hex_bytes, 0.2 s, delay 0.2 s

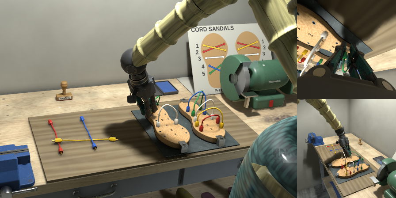R 60 726 1339, 28 91 31, -72 -1 69, 13. Camera 1652, 4 46 89, 100 -8 0

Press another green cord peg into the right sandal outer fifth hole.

80F80080C800800801F0E
